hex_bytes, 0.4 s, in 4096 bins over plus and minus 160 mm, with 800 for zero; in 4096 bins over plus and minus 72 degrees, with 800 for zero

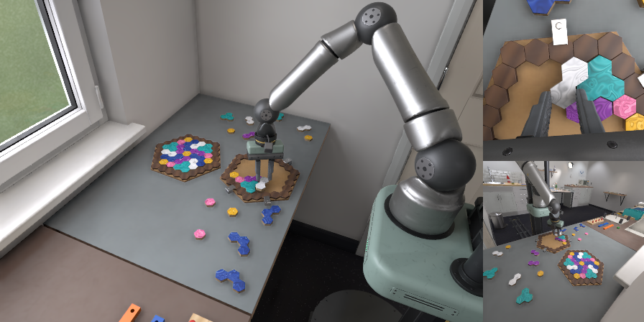R 92 705 818, 2 98 -20, -99 0 -12, 28. Base. Camera 748, 2 62 79, 100 -3 0

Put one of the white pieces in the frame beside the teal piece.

7F77FD8587CF7CE7E8D31800800800
